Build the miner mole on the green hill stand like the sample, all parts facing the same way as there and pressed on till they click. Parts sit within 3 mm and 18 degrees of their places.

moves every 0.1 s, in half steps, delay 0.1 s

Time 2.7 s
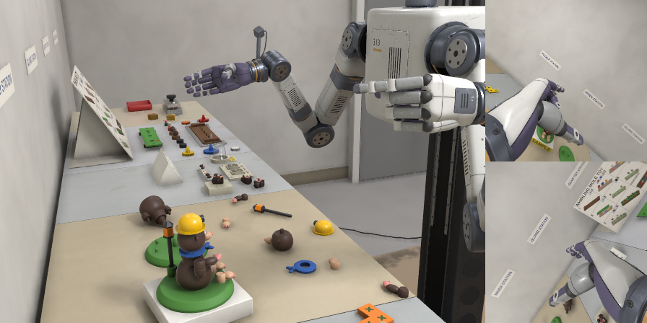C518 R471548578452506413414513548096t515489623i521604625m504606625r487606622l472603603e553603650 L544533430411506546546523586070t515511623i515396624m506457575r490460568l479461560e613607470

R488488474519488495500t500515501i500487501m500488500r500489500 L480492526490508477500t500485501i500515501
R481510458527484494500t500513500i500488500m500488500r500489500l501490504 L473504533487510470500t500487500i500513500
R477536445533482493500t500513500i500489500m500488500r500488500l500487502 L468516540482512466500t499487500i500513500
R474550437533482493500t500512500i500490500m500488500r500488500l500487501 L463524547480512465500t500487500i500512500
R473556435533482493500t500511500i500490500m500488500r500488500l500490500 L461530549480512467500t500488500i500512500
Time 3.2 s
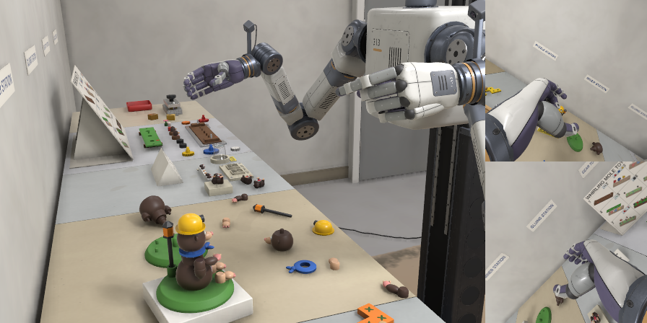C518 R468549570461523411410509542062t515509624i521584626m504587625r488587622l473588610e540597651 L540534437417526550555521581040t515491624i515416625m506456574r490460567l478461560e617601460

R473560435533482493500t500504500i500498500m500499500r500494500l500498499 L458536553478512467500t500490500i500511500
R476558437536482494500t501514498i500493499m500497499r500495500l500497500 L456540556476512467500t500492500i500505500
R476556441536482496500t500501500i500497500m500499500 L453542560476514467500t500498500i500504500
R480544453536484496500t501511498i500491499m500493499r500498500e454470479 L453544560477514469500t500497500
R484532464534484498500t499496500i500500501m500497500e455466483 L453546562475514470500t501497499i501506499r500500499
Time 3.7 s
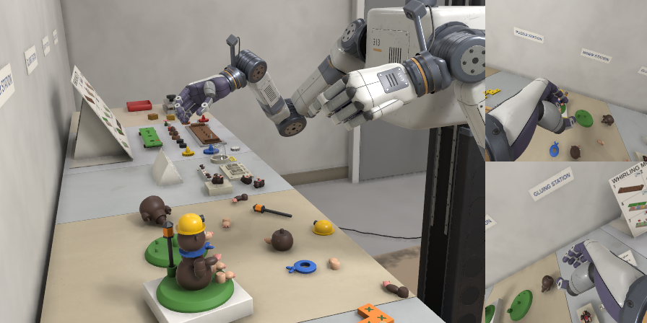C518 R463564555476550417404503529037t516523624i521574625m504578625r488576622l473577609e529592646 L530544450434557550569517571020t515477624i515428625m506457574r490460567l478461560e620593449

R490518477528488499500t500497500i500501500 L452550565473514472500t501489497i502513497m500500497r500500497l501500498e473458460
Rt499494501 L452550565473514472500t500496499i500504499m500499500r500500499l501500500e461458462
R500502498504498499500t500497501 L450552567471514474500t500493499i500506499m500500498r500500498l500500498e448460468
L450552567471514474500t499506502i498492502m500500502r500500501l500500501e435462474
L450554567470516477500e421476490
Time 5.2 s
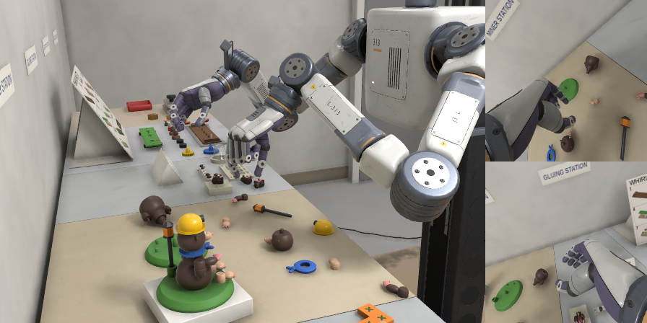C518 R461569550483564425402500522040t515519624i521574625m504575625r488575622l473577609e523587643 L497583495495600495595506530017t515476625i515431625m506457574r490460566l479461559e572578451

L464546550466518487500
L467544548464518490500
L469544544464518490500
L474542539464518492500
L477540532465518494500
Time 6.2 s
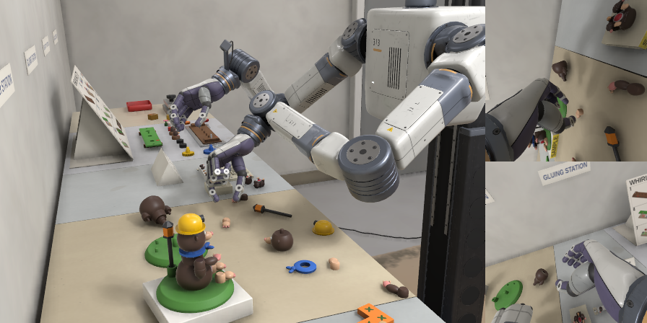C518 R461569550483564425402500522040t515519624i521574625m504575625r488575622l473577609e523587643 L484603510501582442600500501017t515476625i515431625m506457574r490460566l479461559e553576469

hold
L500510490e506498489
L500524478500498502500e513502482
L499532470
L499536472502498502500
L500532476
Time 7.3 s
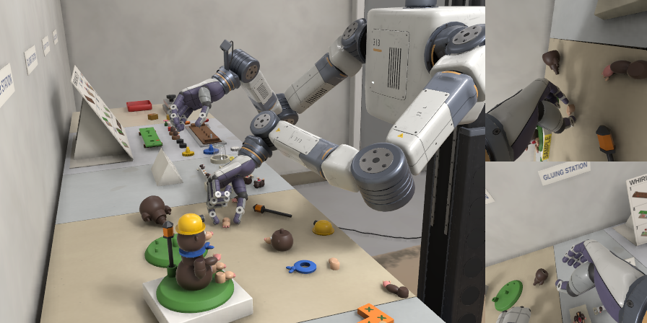C518 R461569550483564425402500522040t515519624i521574625m504575625r488575622l473577609e523587643 L484613503500582443600501502017t514476625i515431625m506457574r490460566l479461559e559578464

Lt501494500i500504500
hold
Li500505500
Lt501494500i500505500
Li501506500
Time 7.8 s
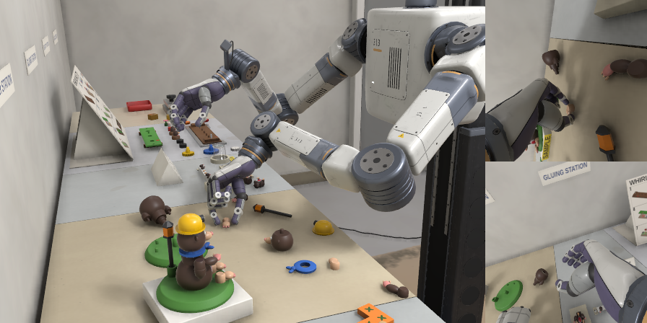C518 R461569550483564425402500522040t515519624i521574625m504575625r488575622l473577609e523587643 L484613502500582443600501502012t514472625i515433625m506457574r490460566l479461559e559578464

Lt502495500i501506500
Lt501495500i501507500
Lt501495500i501508500
Lt501495500i501509499
Lt500499500
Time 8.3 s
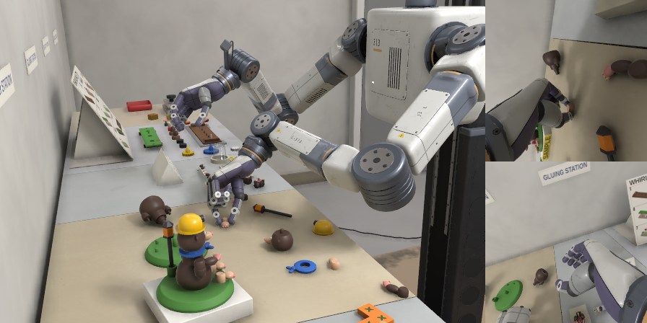C518 R461569550483564425402500522040t515519624i521574625m504575625r488575622l473577609e523587643 L484613502500582443600501502002t515465625i515438627m506457574r490460566l479461559e559578464

Lt501495498i502509497m500500499r500500499l500500499
Lt501492497i502511496m500500497r500500497l501500497
Lt501491497
Lt501490497i502510497m500500497r500500497
Lm500500497r500500497l501500498
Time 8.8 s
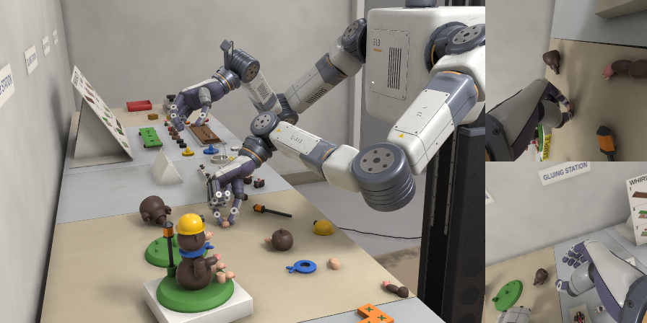C518 R461569550483564425402500522040t515519624i521574625m504575625r488575622l473577609e523587643 L484613502500582443600501502001t515464624i516441626m506456572r490460563l479461557e559578464

L502492500t501491498m500500497l500500498
L502480500
L500468500t501493498m500500497r500499497l500499498
L500466500t501494498i501507498r500499498
L500464500i500507498
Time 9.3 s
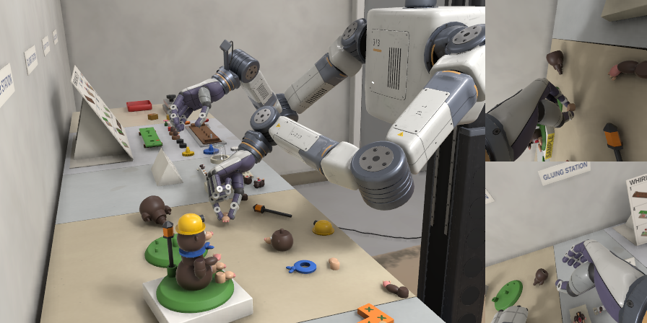C518 R461569550483564425402500522040t515519624i521574625m504575625r488575622l473577609e523587643 L485609502500582443600501502001t515465625i516441626m506456568r490460560l479460554e558577463

L500466500m500500501r500499501l500500501
L500476500t501493498m500500501
hold
hold
hold
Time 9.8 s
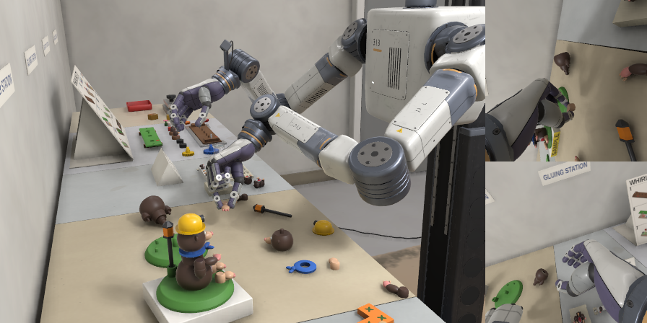C518 R461569550483564425402500522040t515519624i521574625m504575625r488575622l473577609e523587643 L485604502500582443600501502001t515465625i516441626m506456568r490459560l478460555e557575463

L493492495500510500500
L486484488498522500500
L478482479498534500500e517472457
L476488476498540500500
L473494472498542500500
L469498473498542500500
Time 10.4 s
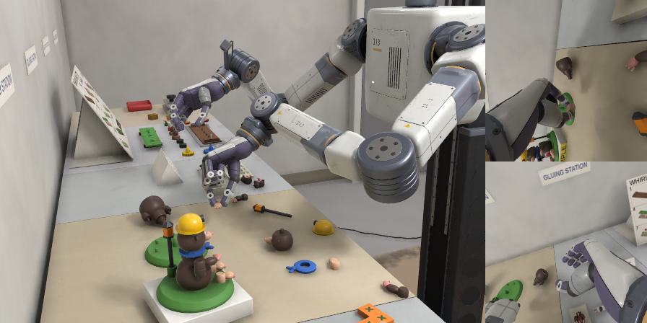C518 R461569550483564425402500522040t515519624i521574625m504575625r488575622l473577609e523587643 L481601499489582443598501482001t515465625i516441626m506456568r490459560l478460555e560571456

L465496469500542500500t501492498
L464496467500542500500t501491498i501508498
L464498465500542500500i501509498m500500499r500500499l500499499
L464500465498542502500t501491497m500500498r500499498
L462500464498542502500i502510497l500499498
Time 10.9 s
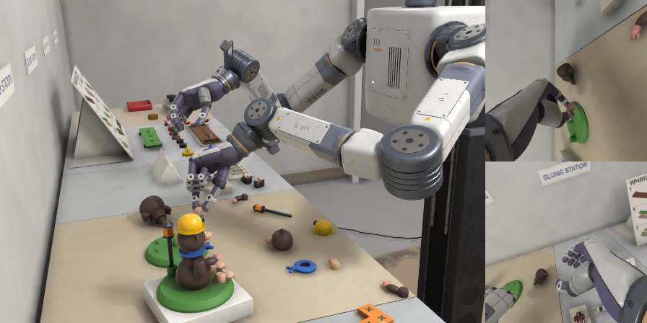C518 R461569550483564425402500522040t515519624i521574625m504575625r488575622l473577609e523587643 L473600493472581448588500452001t515464625i516441626m506456568r490459560l478460555e566565447

L462502466498542500500m500499498r500499498
L462502466500542500500
L462502466500544502500
L464504463500544502500
L464504465498542502500
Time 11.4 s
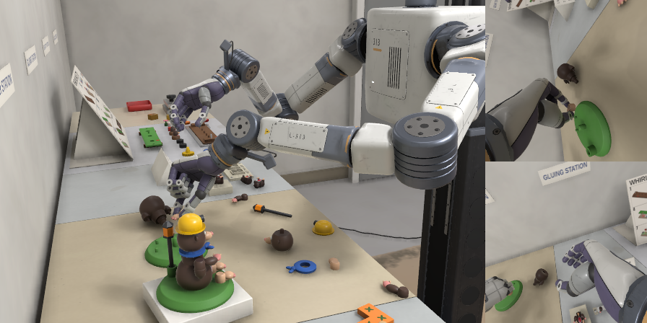C518 R461569550483564425402500522040t515519624i521574625m504575625r488575622l473577609e523587643 L462600484454580462563500422001t515465625i516442626m506455565r490457558l478459552e569558442

L466504467498542502500
L469508471498542502500t501492498i500507498
L471510474500544502500m500501501
L476514480500542502500t501493498i500506498r500501501l501500501
L483520484500536502500i501506498m500501502r500501502l501501501
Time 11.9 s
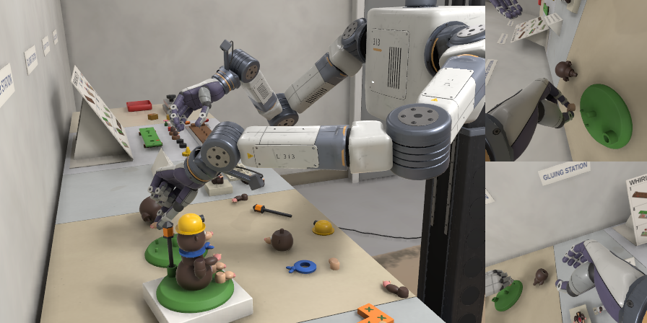C518 R461569550483564425402500522040t515519624i521574625m504575625r488575622l473577609e523587643 L453602477442579480532500405001t515465625i516442626m506455565r490457558l478459552e565556443

L488524490498528502500l501501502
L495520497498518500500m500500502
hold
hold
hold
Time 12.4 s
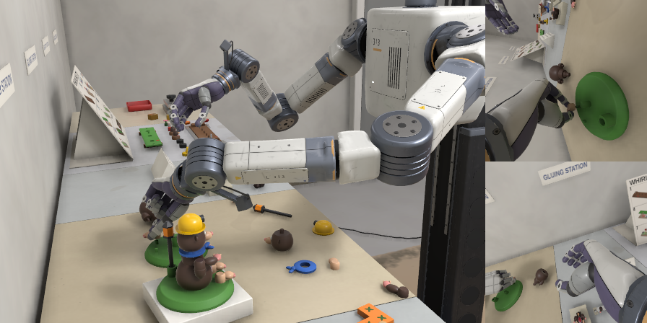C518 R461569550483564425402500522040t515519624i521574625m504575625r488575622l473577609e523587643 L450606475438578492512500401001t515464625i516441626m506456568r490458560l479460554e561560448

L500502498500500502500
L499504496501500504500
L501508496
L502508498
L500506502
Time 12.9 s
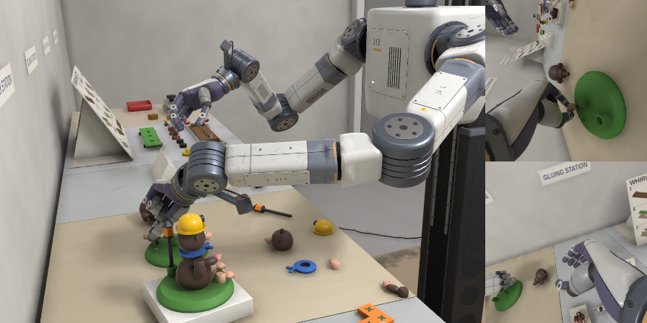C518 R461569550483564425402500522040t515519624i521574625m504575625r488575622l473577609e523587643 L451607475437577492512500401001t515464625i516441626m506456568r490458560l479460554e561561448

L499504504
hold
L500502498
L501502496
L501502496
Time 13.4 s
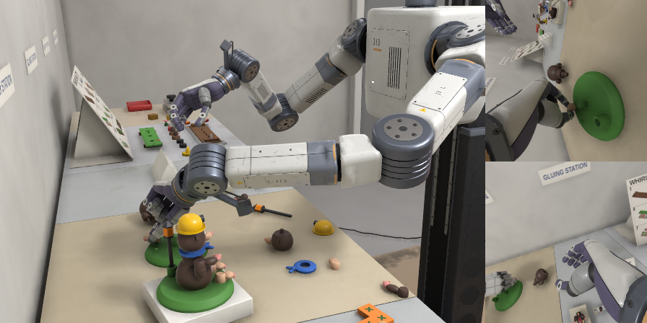C518 R461569550483564425402500522040t515519624i521574625m504575625r488575622l473577609e523587643 L450608475437577492512500401001t515464625i516441626m506456568r490458560l479460554e561561449

L500502498
L500502500
L499504504
hold
L500502502
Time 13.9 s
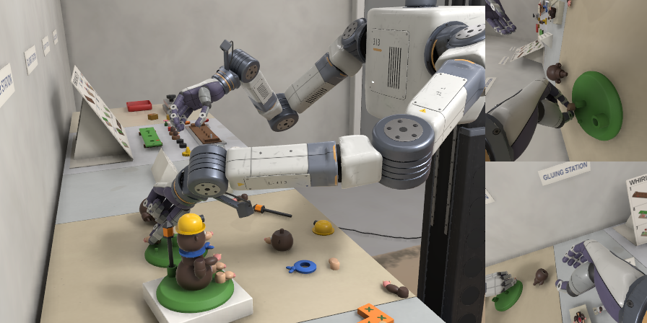C518 R461569550483564425402500522040t515519624i521574625m504575625r488575622l473577609e523587643 L451608475437577492512500401001t515464624i516441626m506456568r490458560l479460554e561562449

L500502500
L500504498
L500504498
L500504500
hold
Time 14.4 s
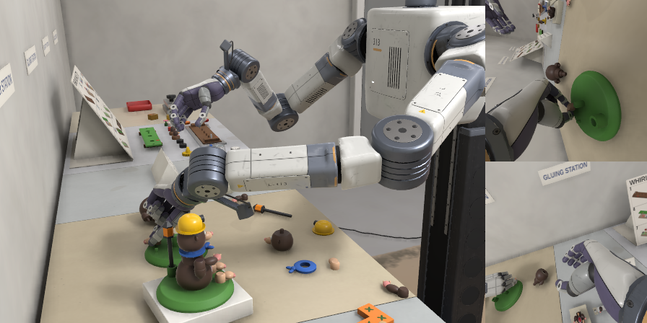C518 R461569550483564425402500522040t515519624i521574625m504575625r488575622l473577609e523587643 L450609475437577492512500401001t515464624i516441626m506456568r490458560l479460554e561562449

hold
hold
Lt500497499i500503499
Lt499500500i500501500
Lt500502500i500498500
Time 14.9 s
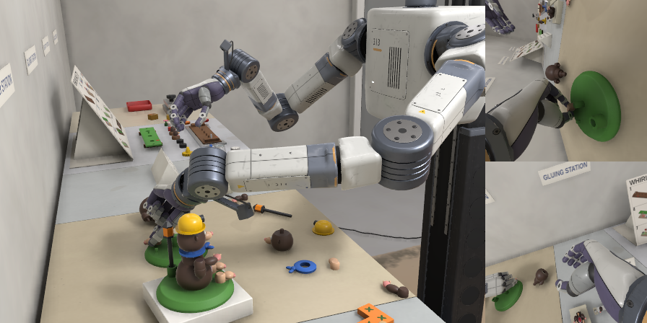C518 R461569550483564425402500522040t515519624i521574625m504575625r488575622l473577609e523587643 L451609475437577492512500401001t515465625i515441626m506456568r490458560l479460554e561562449

Lt500504500i499496500
Lt500508500i499492499m500500502r500500502l500500501
Li499494499l500500502
Lt500503500i500497499m500500502
Lm500500502r500500502l500500502
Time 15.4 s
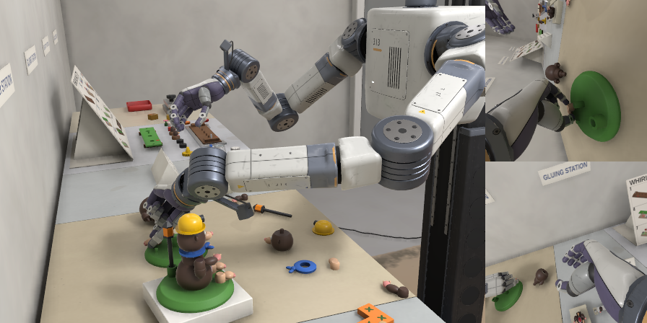C518 R461569550483564425402500522040t515519624i521574625m504575625r488575622l473577609e523587643 L451609475437577492512500401013t515473625i515434625m507456570r490458561l479460556e561562449

L502492500i500501500m500500502
L504478497502498500500m500500502r499500502l500500502
L505470495502490500500m500500502r499500502
L507472491500476500500m500500502e520476470
L510484488500472500500l500501501e525474468
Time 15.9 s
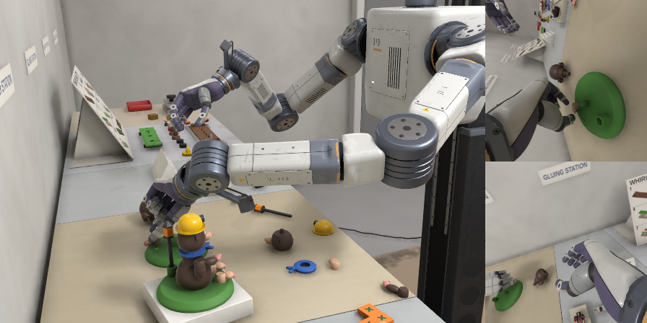C518 R461569550483564425402500522040t515519624i521574625m504575625r488575622l473577609e523587643 L451605474438577490516501401012t515472625i515434625m507456573r490459564l478460558e562561447

L514492484500474500500m500500501r500501501e526482471
L514498486500484500500e521494482
L509500492500492500500l501500501e513498490
Lr500501501
hold
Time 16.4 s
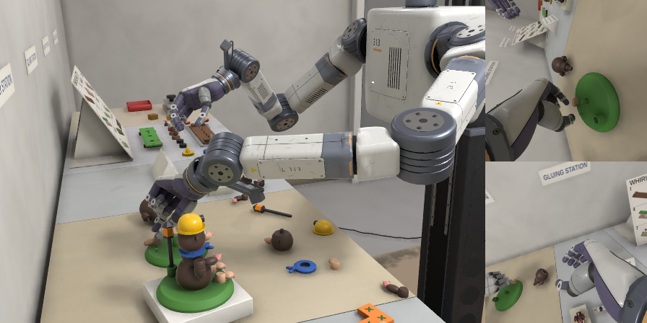C518 R461569550483564425402500522040t515519624i521574625m504575625r488575622l473577609e523587643 L454604471440577480532500405012t515472625i515434625m507456574r490459565l478461559e567557442

L498500500
hold
L500506502
L500510502
L500512502
L498512500
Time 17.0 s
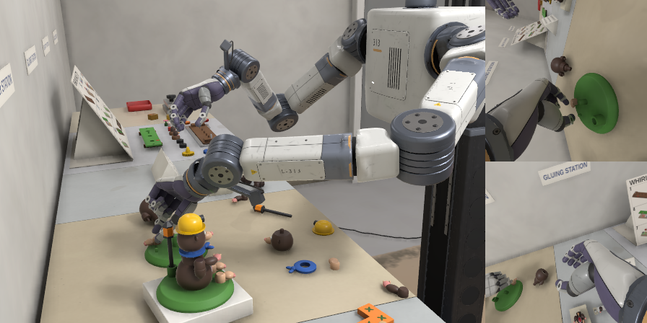C518 R461569550483564425402500522040t515519624i521574625m504575625r488575622l473577609e522587643 L454605471440577480531500405012t515472625i515434625m507456574r490460566l479461560e567558442

L498512500
L498514500
L500514498
L500518498
L500520498
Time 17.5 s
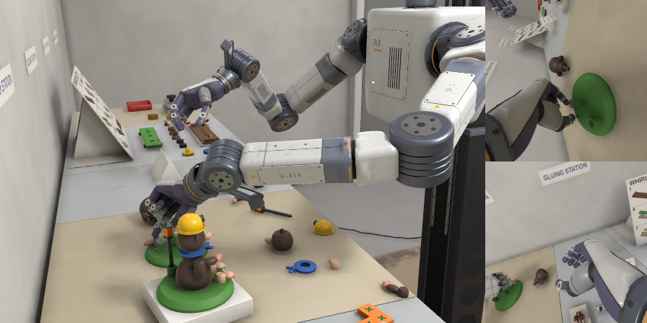C518 R461569550483564425402500522040t515519624i521574625m504575625r488575622l473577609e522587643 L453607471439577481531501405011t515472625i515435625m507456574r490460566l479461560e567559443

L502522498
R496502499 L504522497
L506522497
L503522493i500499501
L501522492
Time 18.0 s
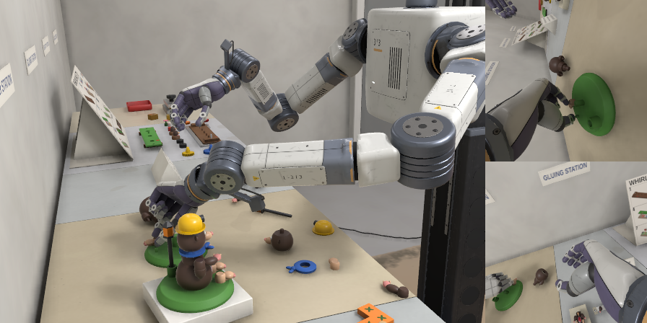C518 R461569550483564425402500522040t515519624i521574625m504575625r488575622l473577609e523587643 L453607471438576481532502405011t515472625i515435625m507456574r490460566l479461560e568560443

L495522495
L489522498
L492522503
L499522504
L507516503
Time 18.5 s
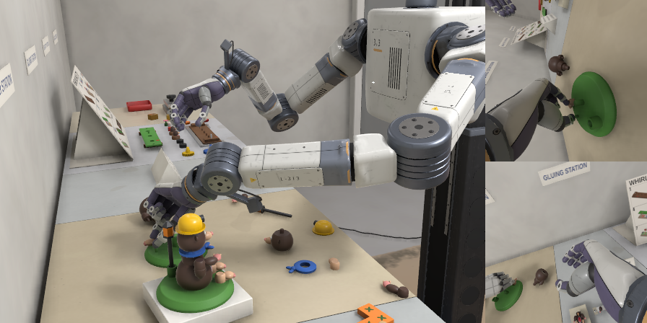C518 R461569550483564425402500522040t515519624i521574625m504575625r488575622l473577609e522587643 L452607472439577481531502405011t515472625i515436625m507456574r490460566l479461560e566560444

L508514499
L508502499i500498500
L508486499
L506470501
L502458500
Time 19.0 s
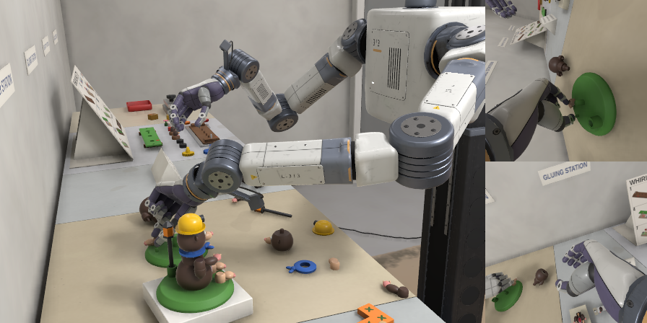C518 R461569550483564425402500522040t515519624i521574625m504575625r488575622l473577609e522587643 L453607471440577481532501405012t515472625i515434626m507456574r490460566l479461560e567559443

L500468500i500501500
hold
hold
hold
hold
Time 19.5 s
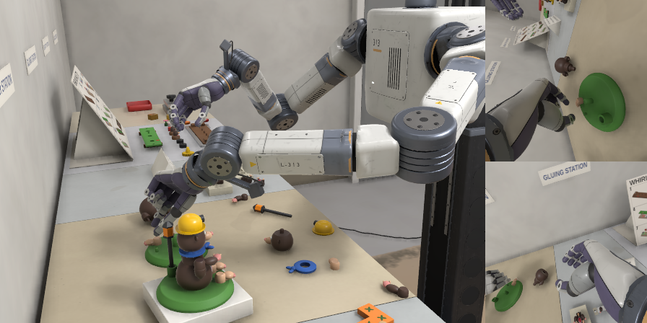C518 R461569550483564425402500522040t515519624i521574625m504575625r488575622l473577609e522587643 L454601471440577480531500405011t515472625i515435626m507456574r490460566l479461560e567557442

L512484498501494496500e506480489
L523472494505486491500e515468479
L539468490506476485500
L551478488509470480500t500504500i500496500
L562484484511466478500
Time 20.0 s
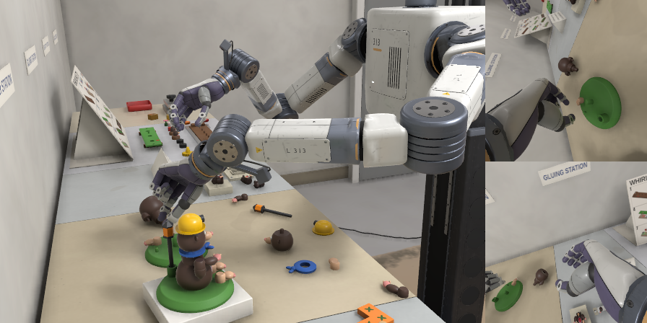C518 R461569550483564425402500522040t515519624i521574625m504575625r488575622l473577609e523587643 L459597470448582476542500409012t515472625i515435626m507456574r490460566l479461560e570552438

L568490481513466478500
L576494480515466477500
L579496477517466479500
L583496476517466481500
L585498476517466481500
